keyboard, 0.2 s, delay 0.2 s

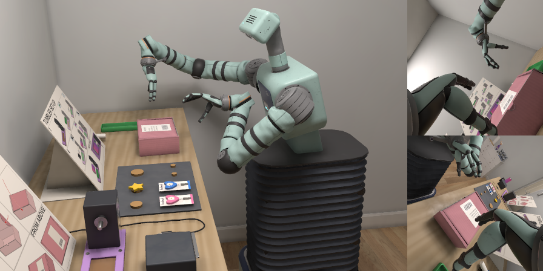R -233 519 1861, -16 98 10, 24 14 -96, 81, tips 13 -10 103, 18 89 104, 3 89 105. L -57 553 1726, -80 57 -18, 59 80 -8, 81, tips 13 10 103, 18 -88 105, 3 -90 105. Base. Camera 690, -1 36 93, 100 3 0

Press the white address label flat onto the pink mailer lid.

-
